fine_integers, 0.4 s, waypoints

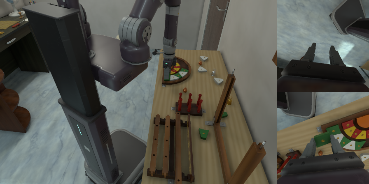R 365 -178 85, 0 0 -100, 94 33 0, 49. L 147 382 153, 0 0 -100, -76 -65 0, 47. Base. Camera -475 -623 745, 59 48 -65, 60 -80 -4
36488,-17801,8485,-18158,-25630,-23,4905,14743,38197,15273,-28469,13209,-45,4671,0,0,0

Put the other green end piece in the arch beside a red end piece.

36739,-17656,8413,-18136,-25605,-33,4465,15011,38357,15158,-28490,13228,-1,4671,8794,4681,31
